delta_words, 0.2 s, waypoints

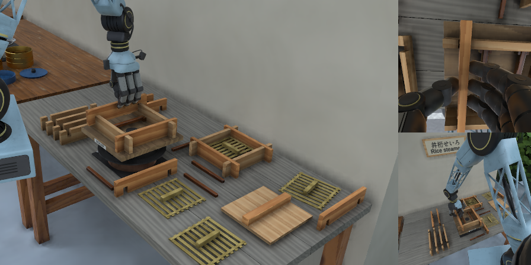R -220 648 1459, 7 100 -5, 66 -8 -74, 9, tips 0 -19 176, 30 13 178, 0 13 178, -30 13 178. Base. Camera 847, 3 46 89, 100 -6 0

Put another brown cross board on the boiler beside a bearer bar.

R right 1 down 2 away 1 tipnear 1 tipleft 1 close 9t500513495i500491497m500495498r500491497 B500500500
